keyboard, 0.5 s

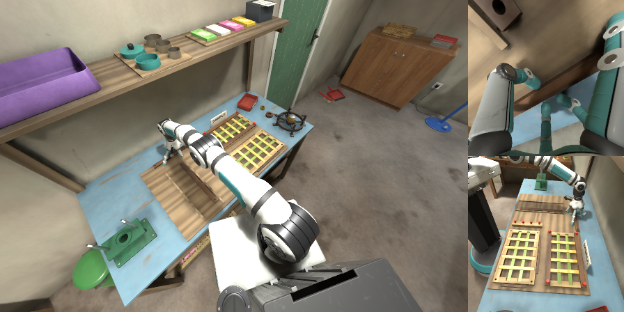R -374 863 647, -8 99 8, -69 -12 71, 38, tips 0 -27 133, 113 -36 129, 15 22 132, -16 22 133, -111 -36 131. Base. Camera 880, 0 81 58, 100 0 0

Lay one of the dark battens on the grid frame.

> d17 f4 s18 k4 l4
